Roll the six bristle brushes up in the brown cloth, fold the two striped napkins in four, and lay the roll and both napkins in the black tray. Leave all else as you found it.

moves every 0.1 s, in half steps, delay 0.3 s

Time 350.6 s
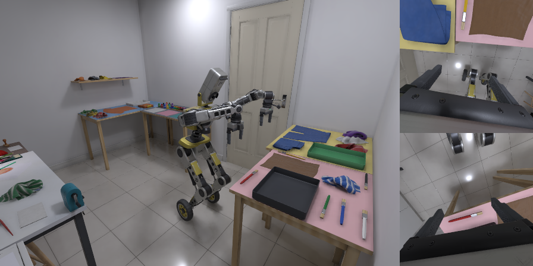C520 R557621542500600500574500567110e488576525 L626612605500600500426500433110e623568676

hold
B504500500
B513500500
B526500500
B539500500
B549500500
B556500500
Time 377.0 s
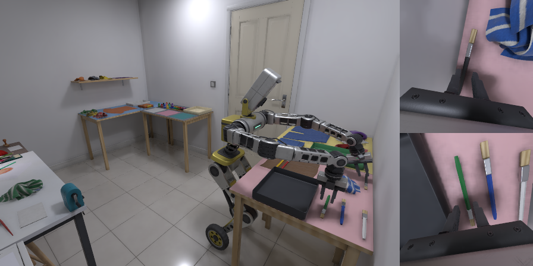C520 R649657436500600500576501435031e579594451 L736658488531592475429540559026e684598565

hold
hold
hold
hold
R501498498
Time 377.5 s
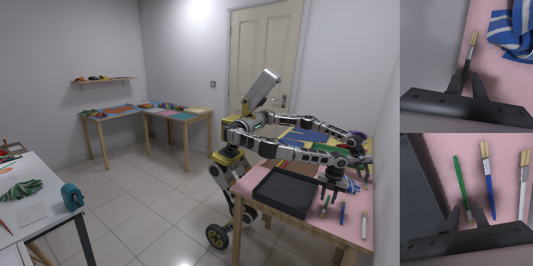C520 R650656436500600500576500435031e579594451 L736658488531591474430540558026e684598565

hold
R500500500
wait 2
R500512500 L505510496500500500497
R500524500 L508520493
R500530500 L509526492
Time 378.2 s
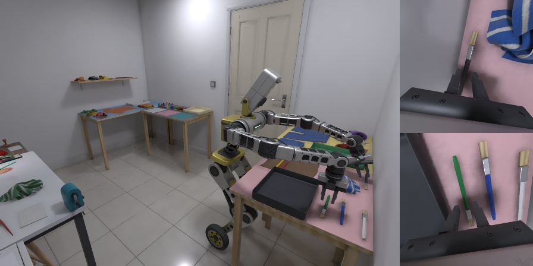C520 R650656436500600500576500435031e579594451 L736658488531591474430540558026e684598565

R500530500 L508524493
R500528500 L507522492
R500526500 L508522493
R498518499 L505514496
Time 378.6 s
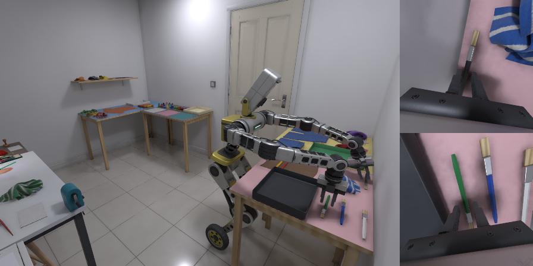C520 R650661436500600500576500435031e580597451 L738662487531592474430540558023e681602560

hold
hold
hold
hold
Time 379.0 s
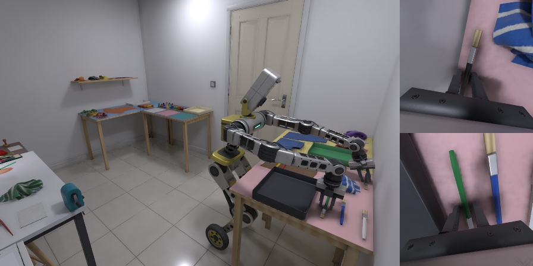C520 R649666436500600500576500435031e580599451 L739664486531592474430540558023e678604557

hold
R503502499
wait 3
R503502499500500500497 L503512499498500499497
hold
R500500500500500500497 L503512499500500500497
R500500500500500500497 L503510499500500500497
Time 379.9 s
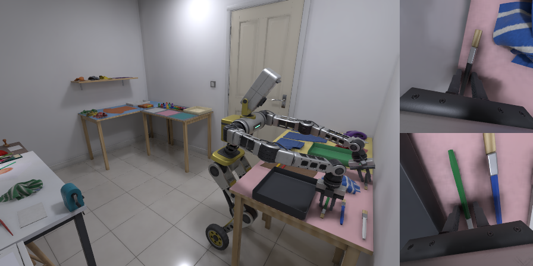C520 R649666436500600500576500435030e580599452 L739664486531592474430540558022e679604557

R501502498500500500497 L503510499498500499497
R501502498500500500497 L503510499498500499497
R501502498500500500497
R501500498500500500497 L503508499501500498497
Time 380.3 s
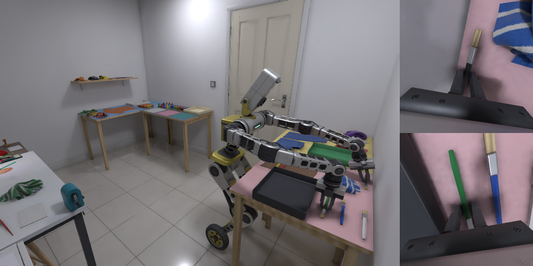C520 R649666436500600500576500435024e580599451 L739664486531592474429540558016e679604558

R502500501502500501497
R502502501502500501497 L503508499500500500497
R500502500500500500497
R501502498500500500497 L500508500500500500497
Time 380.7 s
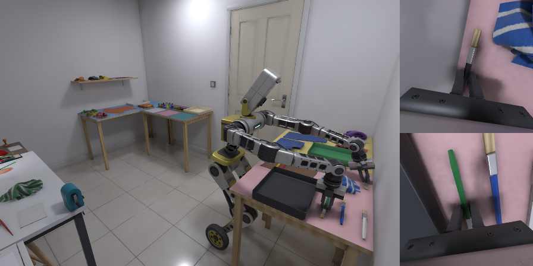C520 R649666436500600500576500435018e580599451 L739664486531591474430541558013e679604557

R501500498500500500497
R502502501500500500497
hold
R501500498500500500497
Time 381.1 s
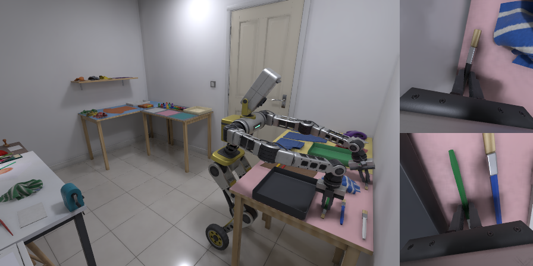C520 R650666436500600500576500435013e580599451 L739664486531591474430541558012e679604558

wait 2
R500488500 L499498502502500501500
R502474501 L497488505503500504500
R501466503 L494474510503500504500
R501462507 L494466515504500505500
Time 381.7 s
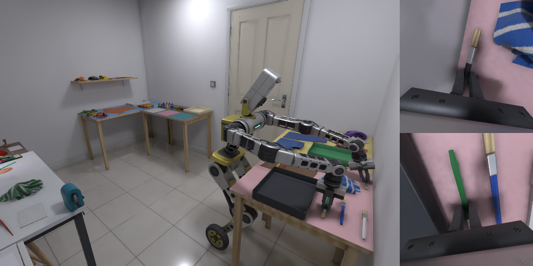C520 R650665436500600500576500435013e580598451 L739664486531592474430540558012e679604558

R505456516e497490501 L490462526508500509500e510466515
R506450526e503472502 L487458539512500516500
R507454541e507464504 L486460549514500517500
R509462553 L485470556514500517500
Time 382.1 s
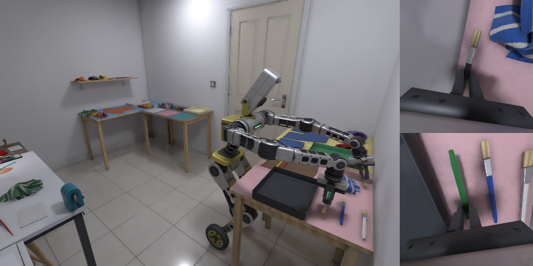C520 R650656438500600500576500435013e579595451 L737658490527594478428535560012e681599561

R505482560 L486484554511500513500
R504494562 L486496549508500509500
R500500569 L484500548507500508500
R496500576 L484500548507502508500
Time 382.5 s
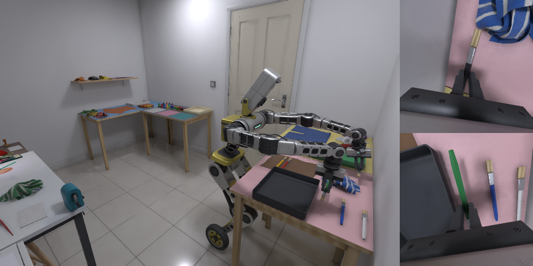C520 R652648449500600500576500435013e579589452 L734651501516598487425520562012e686593568

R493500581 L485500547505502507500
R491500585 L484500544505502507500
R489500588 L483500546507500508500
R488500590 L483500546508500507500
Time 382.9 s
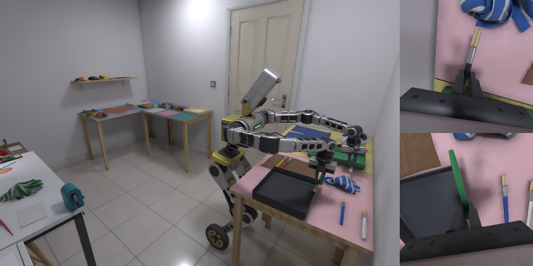C520 R651648465500600500576500435013e580588452 L731651512510599492424513564012e690591579

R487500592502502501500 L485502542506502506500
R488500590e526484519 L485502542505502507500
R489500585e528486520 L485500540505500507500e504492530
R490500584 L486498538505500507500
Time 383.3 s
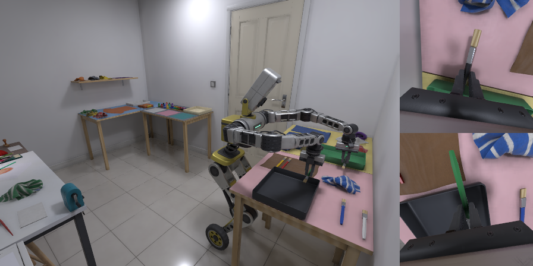C520 R648648485500600500576500435013e583586454 L727651522505600496424506565012e692590588

R490504586500500500500 L487500536504500505500
R491506589 L488500537
R490510591 L488500534
R489514593 L488500534
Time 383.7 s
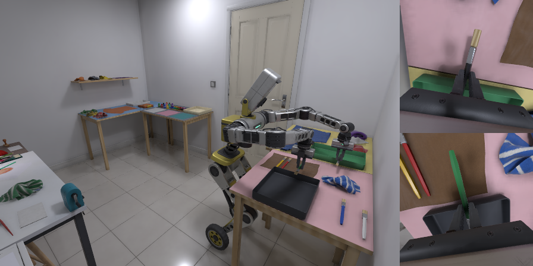C520 R646649504500600500576500435013e590584460 L724651530500600500424500565012e693589595

R489518593 L489500533
R490520591 L490500531
R491520582 L489500528
R493522570 L490500526
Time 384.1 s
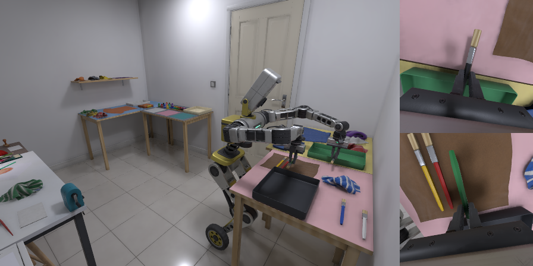C520 R644652525500600500576500435013e600584469 L721651538500600500424500565012e693589604

R497522551 L491500525
R499520534 L491500520
R501518519 L493500517
R500516509 L494500515e498492512
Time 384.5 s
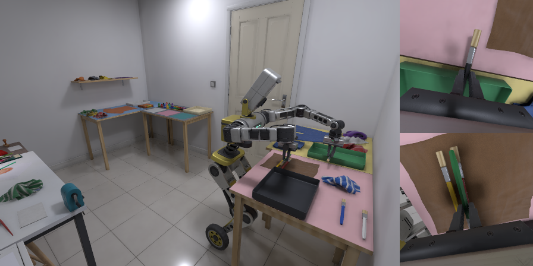C520 R642656540500600500576500435013e608586478 L719651544500600500424500565012e693589611

R501516503 L496500511
R502516501 L495500509
R502510501
hold
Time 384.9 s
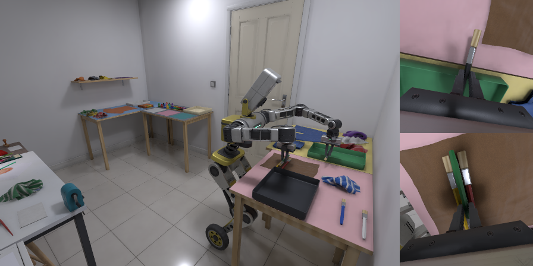C520 R642660543500600500576500435013e610588481 L718651547500600500424500565012e692588614

hold
L500500500
hold
hold
R498498499
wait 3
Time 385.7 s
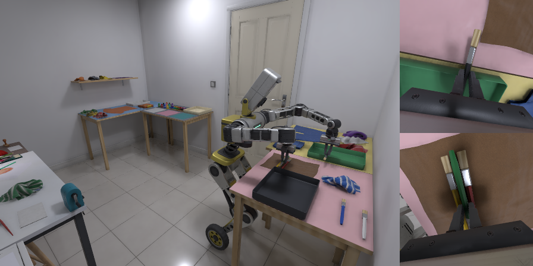C520 R643661543500600500576500435013e610589481 L717651548500600500424500565012e692588615

R501506503
R501508503
R500506500
hold
hold
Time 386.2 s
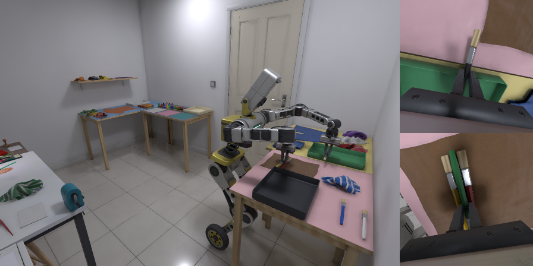C520 R642662543500600500576500435013e610590481 L717651548500600500424500565012e692588615

hold
R500500500500500500506
hold
hold
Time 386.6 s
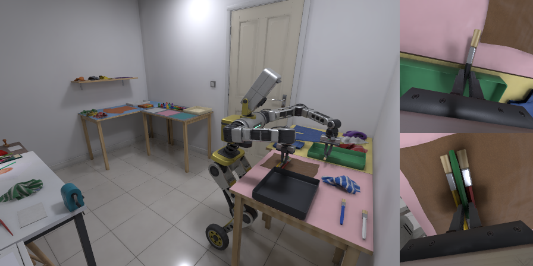C520 R642662543500600500576500435013e610590481 L717651548500600500424500565012e692588615

hold
hold
hold
R500484500
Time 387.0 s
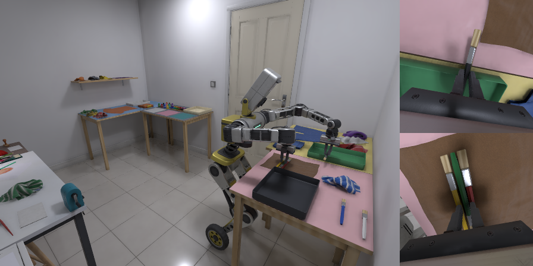C520 R642662543500600500576500435019e610590481 L717651548500600500424500565012e692588615

R499468497 L497500501
R498466495 L495500502
R499470490500500500503 L494500503
R498474478 L494500503
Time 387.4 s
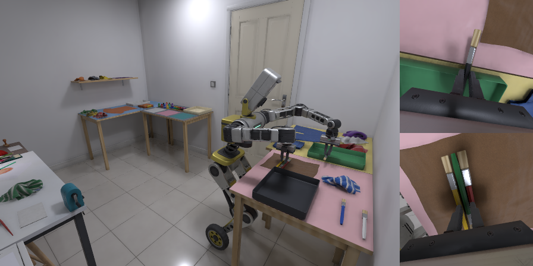C520 R642659543500600500576500435019e610588481 L717651548500600500424500565012e692588615

R499478465 L491498504
R499482449 L487498507
R497482432500500500503 L484500507
R499482417 L481500505
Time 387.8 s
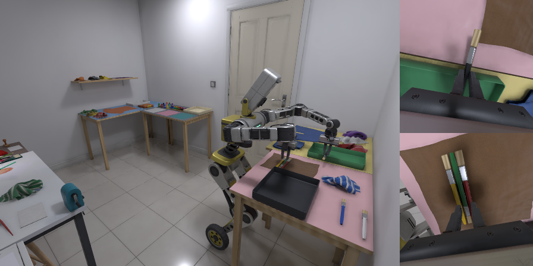C520 R642653538500600500576500435022e607585477 L715651549500600500424500565012e692588616

R500484406 L478500506
R501488400 L475500507
R502490398499500502503 L473500508
R505494402 L473500508
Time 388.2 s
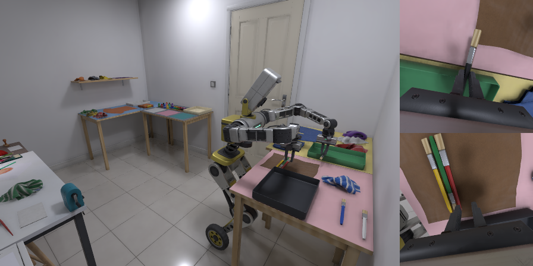C520 R642649521500600501576500435025e597584465 L711651550500600500424500565012e691588619

R509496406e457498471 L470500508
R513498408498498499500 L462500506
R517500409497498496500 L451500502
R520502408497498496500 L439500498
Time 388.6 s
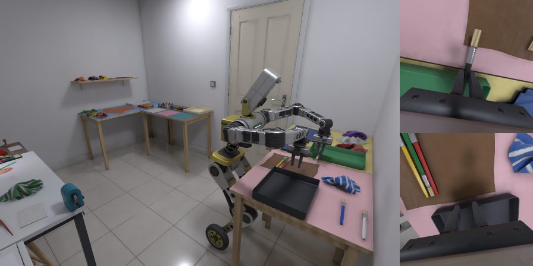C520 R643648499500600501576501435028e585584456 L705651552500600500424500565012e690589622

R524502404497498498500 L428500494e499488497
R525502402495498497500 L416502490
R527502403496498495500 L409502486
R529504404497498496500 L406502484
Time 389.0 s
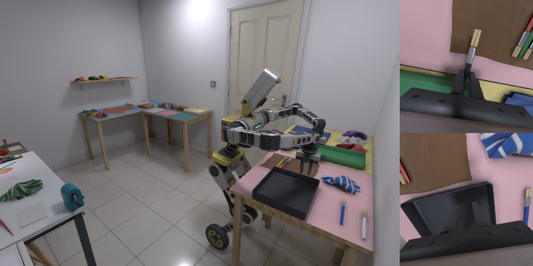C520 R647648478502600499577498436028e580586452 L692651552500600500424500565012e690588623

R531504405497496496500 L406502484
R531504412 L409502483
R532506419497498498500 L413502483
R531506428495498497500 L424504485e504484445
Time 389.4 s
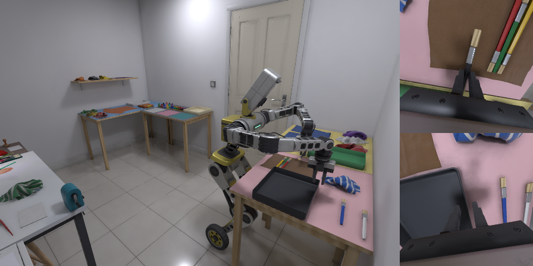C520 R654648456504600497578495438028e580589452 L671652548501600500424500565012e691586617

R531508437496498495500 L434506486
R529518445497498496500 L442510485
R527532451 L450514488
R524542461 L460518489
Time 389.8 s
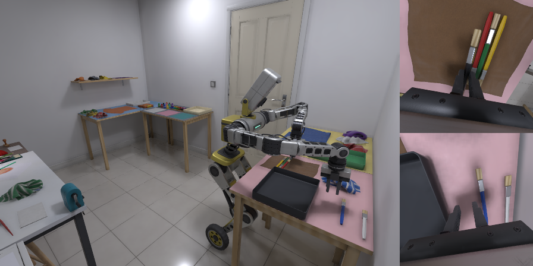C520 R660650440506600495579492439028e586592455 L654653545501600500424500565012e692583604

R518544471 L470520492
R512540484 L484516496
R507534492 L495512497
R504528497 L498510499
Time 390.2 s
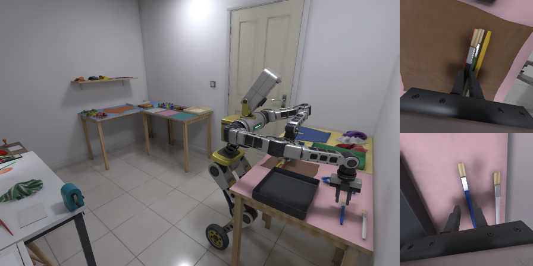C520 R665658431507600495579492439028e595598462 L645656542500600500424500565012e692584594

R503524499 L500508500
R500514500
hold
hold
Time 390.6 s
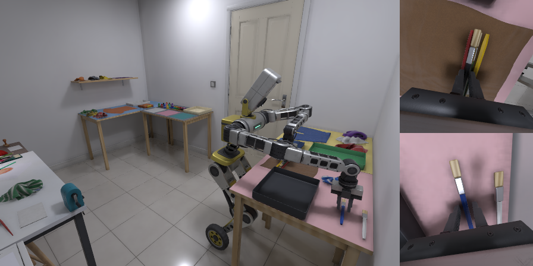C520 R666665430507600495579491439028e598602464 L644659542500600500424500565012e692586593

hold
R500500500500500500497 L500506500
L500512500
R500500500500500500497 L500510500
hold
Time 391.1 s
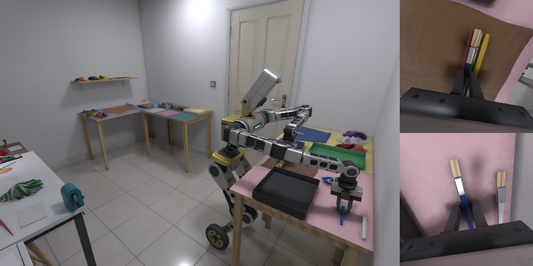C520 R666665430507600494579491439027e598603464 L644659542500600500424500565012e692586593

R500500500500500500497
hold
R502500501500500500497
hold
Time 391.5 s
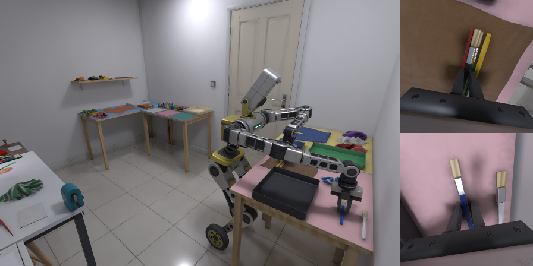C520 R666665430507600494579491439019e598603464 L644661542500600500424500565012e692587592

R500500500500500500497
hold
R500500500500500500497
L500500500500500500509
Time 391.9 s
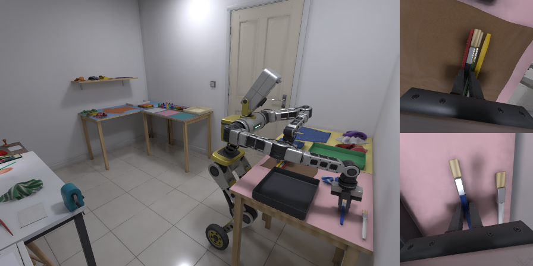C520 R666665430507600494579491439013e598603464 L644661542500600500424500565012e692587592

R500500500500500500497
hold
hold
hold
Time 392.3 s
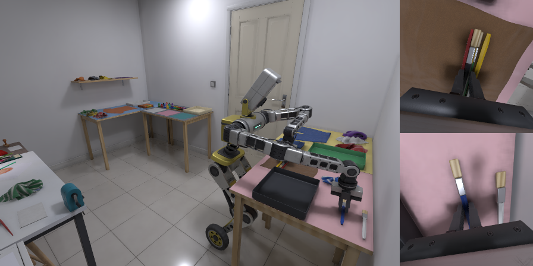C520 R666665430507600494579491439013e598603464 L644661542500600500424500565021e692587592

hold
R500486500 L502482501
R499470502 L502466501
R498464503 L503462504
R495468504 L506468506
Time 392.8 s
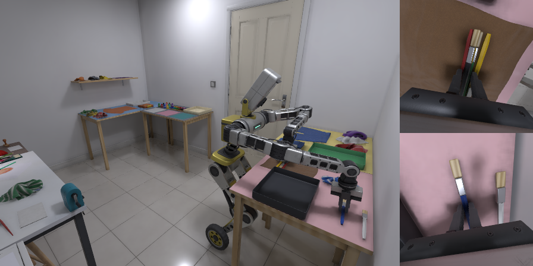C520 R666665430507600494579491439013e598602464 L644660542500600500424500565021e692586593

R494472506502502501500 L514474515
R493476508503502504500 L525476525
R492476509503502504500 L540480543e499494580
R490476513503502504500 L553482557
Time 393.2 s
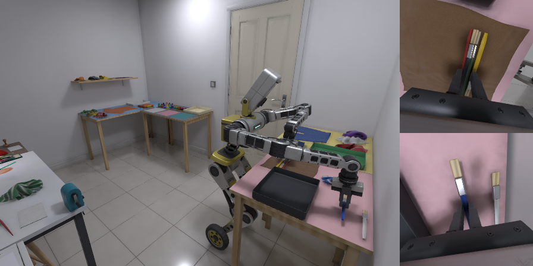C520 R665658431507600494579491439013e595598462 L645652543500600500424500565021e692583598

R488478514504504505500 L561484567
R488480516 L567486572
R486482517503502502500 L570486576
R483484518504504505500 L566486574
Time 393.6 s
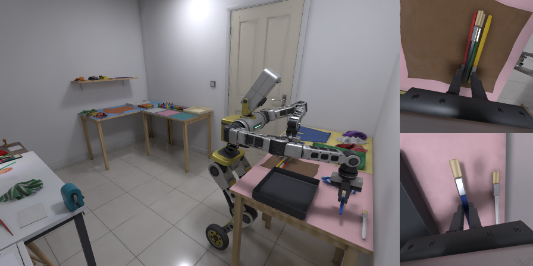C520 R664653433504600496578495438013e594595461 L655648554500600500424500565021e690584619

R484488521504504505500 L560488564
R483492522 L553490553
R480496528502502501500 L543490542
R482498536 L537490537
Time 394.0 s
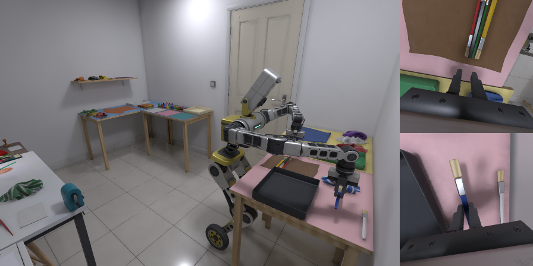C520 R660649437501600499576499435013e590592458 L670645570499600499424500565021e681592643

R484498548 L534492533
R483498559e479484488 L533492530
R481498570 L530490528
R481500579 L530490528
